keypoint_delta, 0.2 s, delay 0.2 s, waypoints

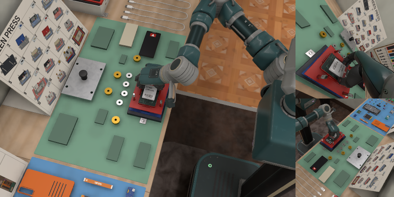R 30 986 610, 5 96 27, -97 -1 22, 41, tips 15 15 124, 24 71 126, 6 71 125, -10 42 56, -22 42 51. Base. Camera 1051, 2 87 49, 100 -2 0

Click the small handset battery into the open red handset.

R500500500485500503514500497t501504499i500497499m500498500r499499501l500500500 B500501500
